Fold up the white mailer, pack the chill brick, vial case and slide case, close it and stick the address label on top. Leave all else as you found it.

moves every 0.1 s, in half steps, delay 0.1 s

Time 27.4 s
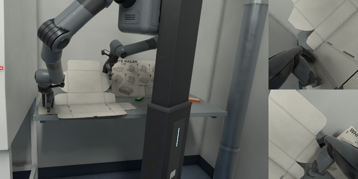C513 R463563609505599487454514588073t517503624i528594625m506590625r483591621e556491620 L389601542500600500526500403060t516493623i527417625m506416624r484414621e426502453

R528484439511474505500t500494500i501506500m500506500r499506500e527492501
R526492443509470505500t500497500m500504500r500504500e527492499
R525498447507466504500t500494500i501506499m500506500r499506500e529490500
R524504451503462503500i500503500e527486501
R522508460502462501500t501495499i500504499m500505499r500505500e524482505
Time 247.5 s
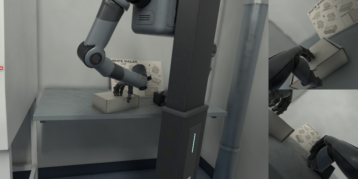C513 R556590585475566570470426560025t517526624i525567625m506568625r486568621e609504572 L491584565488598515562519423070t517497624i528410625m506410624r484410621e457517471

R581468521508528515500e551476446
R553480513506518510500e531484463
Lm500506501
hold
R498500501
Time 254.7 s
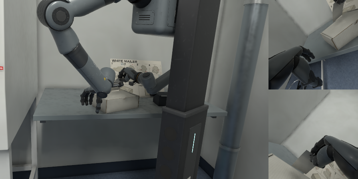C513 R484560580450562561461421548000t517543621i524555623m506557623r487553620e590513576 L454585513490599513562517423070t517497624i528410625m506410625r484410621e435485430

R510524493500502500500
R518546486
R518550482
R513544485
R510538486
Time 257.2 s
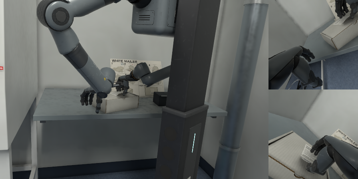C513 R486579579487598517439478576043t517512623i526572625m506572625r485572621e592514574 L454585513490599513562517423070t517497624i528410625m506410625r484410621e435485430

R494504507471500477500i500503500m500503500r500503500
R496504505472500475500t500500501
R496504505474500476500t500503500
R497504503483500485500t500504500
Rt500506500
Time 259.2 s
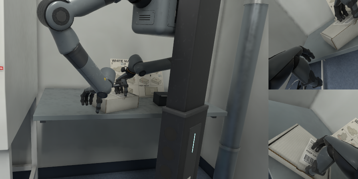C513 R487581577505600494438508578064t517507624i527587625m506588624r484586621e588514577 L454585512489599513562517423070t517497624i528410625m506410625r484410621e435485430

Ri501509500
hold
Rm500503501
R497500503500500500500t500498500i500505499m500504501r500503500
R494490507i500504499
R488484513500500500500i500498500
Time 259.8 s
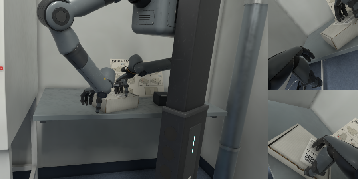C513 R487581577504600495437507578076t517503624i528596624m506594625r484590621e588514577 L454585512489599513562517423070t517497624i528410625m506410625r484410621e435485430

R475496522505498504500i500495500m500498500
R466514526510498509500m500496500
R476514518m500496500
R492506508
Rm500499500
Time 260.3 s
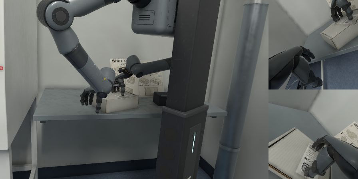C513 R482581582501600499437501577073t517502624i528592624m506592625r483592621e585515578 L454585512490599513562517423070t517497624i528410625m506410625r484410621e435485430

hold
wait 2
R500502500
R500506500
R500508500
hold
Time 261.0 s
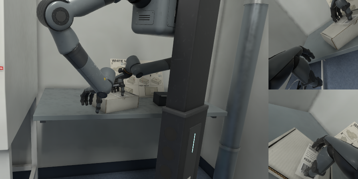C513 R481581582500600500437500577073t517502624i528592624m506591624r483592621e584515578 L454585512489599513562517423070t517497624i528410625m506410625r484410621e435485430

R502508499
R502510499
hold
hold
R500466500
R506434502
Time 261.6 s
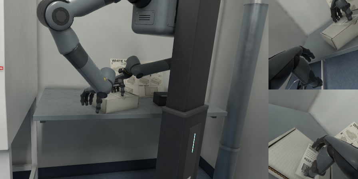C513 R482579582500600500437500577073t517502624i528592624m506591625r483592621e585515578 L454585512490599513562517423070t517497624i528410625m506410625r484410621e435485430

R535432510
R568452515e568462517
R584460520e581450517
R586460520e582442513
R586462520e580434512
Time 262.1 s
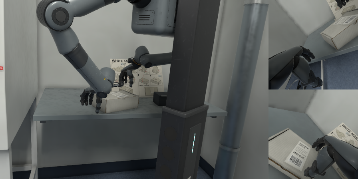C513 R496566585500600499437501577073t517502624i528592624m506591625r483592621e598507581 L454585512490599513562517423070t517497624i528410625m506410625r484410621e435485430

R578466518e572430510
R547478509e542454506
R516492502
hold
hold
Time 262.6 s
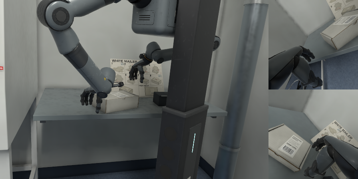C513 R509560588500600499437501577073t517502624i528592624m506591625r483592621e612494582 L454585513489599513562517423070t517497624i528410625m506410625r484410621e435485430

hold
R484526468509502507500
R467550434515502513500
R459560416517500513500e463568440
R459560416517500513500e459558447
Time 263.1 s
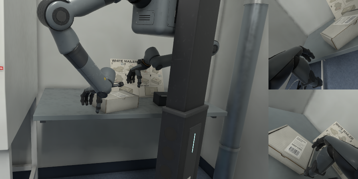C513 R503569577494600508438490577073t517502624i528592624m506591625r483592621e607504573 L454585513489599513562517423070t517497624i528410625m506410625r484410621e435485430

R464568430513500512500
R472574444509498511500
R486560469
R496538491501500502500
R500518500
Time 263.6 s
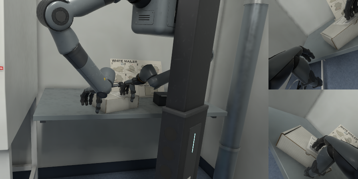C513 R496584565487598516438479576073t517502624i528592624m506591625r483592621e599513564 L454585513490599513562517423070t517497624i528410625m506410625r484410621e435485430

hold
hold
hold
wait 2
R501506502
R501508502
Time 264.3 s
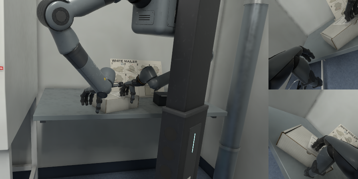C513 R496585565486598517439478576073t517502624i528592624m506592624r483592621e599513564 L454585512489599513562517423070t517497624i528410625m506410625r484410621e435485430

hold
hold
R501508502m500500501
hold
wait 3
R499470502
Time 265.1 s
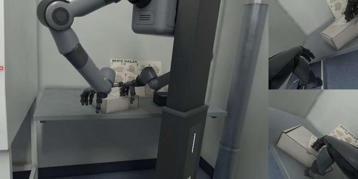C513 R496585565486597518439477576073t517502624i528592624m506592624r483592621e599513564 L454585512489599513562517423070t517497624i528410625m506410625r484410621e435485430

R507444504
R542446512
R582466519
R602476522e578424532
R606478524e573414537
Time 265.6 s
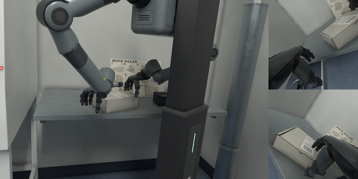C513 R505575567487598516438479576073t517502624i528592624m506592625r483592621e609506566 L454585512490599513562517423070t517497624i528410625m506410625r484410621e435485430

R603478525e565408535
R592480522e553410532
R557488512
hold
R502500501
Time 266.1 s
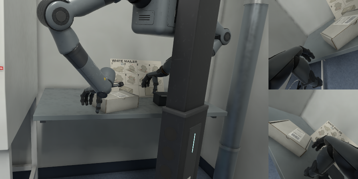C513 R529570573487598516438479576073t517502624i528592624m506592625r483592621e624484575 L454585513489599513562517423070t517497624i528410625m506410625r484410621e435485430

hold
hold
hold
hold
hold
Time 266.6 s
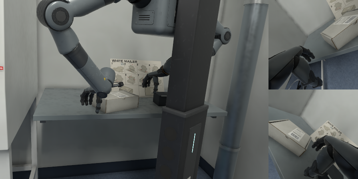C513 R529570573487598516438479576073t517502624i528592624m506592625r483592621e624485575 L454585513490599513562517423070t517497624i528410625m506410625r484410621e435485430

hold
hold
hold
hold
hold
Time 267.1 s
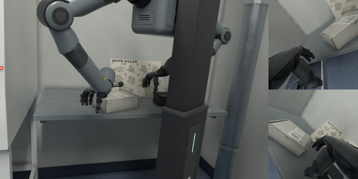C513 R529570573487598516438479576073t517502624i528592624m506592625r483592621e624485575 L454585512490599513562517423070t517497624i528410625m506410625r484410621e435485430

done
